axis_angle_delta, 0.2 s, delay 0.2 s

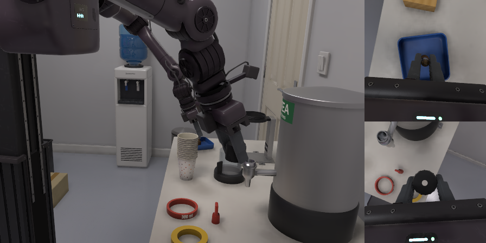R 554 -221 248, 36 24 -90, 55 -84 0, 40. L 420 487 63, 38 11 -92, 28 -96 0, 15. Base. Camera 529 -835 475, -14 96 -26, 99 15 3

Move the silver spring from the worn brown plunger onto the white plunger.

right position: 0.0 0.0 0.0; rotation: 0.97 -0.25 -0.02 0.1; gripper: 3.0
left position: 0.5 0.2 6.2; rotation: -0.29 -0.96 -0.05 0.1; gripper: 1.0
base: 0.0 0.0 0.0
